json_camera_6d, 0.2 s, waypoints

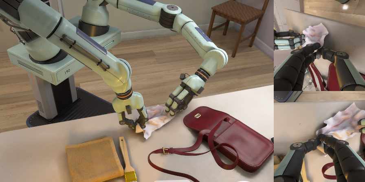R -3 134 1027, 22 70 68, 97 -24 -7, 0, tips 0 -6 177, 15 6 178, -15 7 178. L 150 82 1085, -64 77 5, 51 37 78, 0, tips 0 6 177, 15 -5 179, -15 -7 178. Camera 790, 4 -76 -64
{"right": {"position": [-0.003, 0.134, 1.027], "rotation": [-0.112, -0.674, 0.730, 0.968, -0.239, -0.072], "gripper": 0.000, "thumb": [0.000, -0.006, 0.177], "index": [0.015, 0.006, 0.178], "middle": [-0.015, 0.007, 0.178]}, "left": {"position": [0.150, 0.082, 1.085], "rotation": [-0.575, -0.524, 0.628, 0.509, 0.373, 0.776], "gripper": 0.000, "thumb": [0.000, 0.006, 0.177], "index": [0.015, -0.005, 0.179], "middle": [-0.015, -0.007, 0.178]}}

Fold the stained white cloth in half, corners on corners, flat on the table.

{"right": {"position": [-0.007, 0.131, 1.025], "rotation": [-0.156, -0.685, 0.712, 0.896, -0.401, -0.189], "gripper": 0.000, "thumb": [0.000, 0.016, 0.165], "index": [0.015, -0.012, 0.170], "middle": [-0.015, -0.009, 0.170]}, "left": {"position": [0.150, 0.082, 1.085], "rotation": [-0.575, -0.524, 0.628, 0.509, 0.372, 0.776], "gripper": 0.000, "thumb": [0.000, -0.016, 0.165], "index": [0.015, 0.014, 0.170], "middle": [-0.015, 0.010, 0.170]}}
